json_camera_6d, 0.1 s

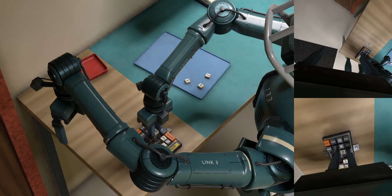R 26 100 1576, 2 62 78, 71 -56 43, 22. L -184 65 1276, 2 62 78, 48 -69 54, 110. Base. Camera 1340, -2 -62 -78
{"right": {"position": [0.026, 0.100, 1.576], "rotation": [-0.702, -0.548, 0.455, 0.712, -0.557, 0.428], "gripper": 0.022}, "left": {"position": [-0.184, 0.065, 1.276], "rotation": [-0.877, -0.365, 0.312, 0.480, -0.691, 0.541], "gripper": 0.110}, "base": [0.000, 0.000, 0.000]}

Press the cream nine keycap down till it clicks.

{"right": {"position": [0.026, 0.100, 1.576], "rotation": [-0.704, -0.546, 0.454, 0.710, -0.558, 0.430], "gripper": 0.032}, "left": {"position": [-0.184, 0.065, 1.276], "rotation": [-0.877, -0.365, 0.312, 0.480, -0.691, 0.541], "gripper": 0.110}, "base": [0.000, 0.000, 0.000]}
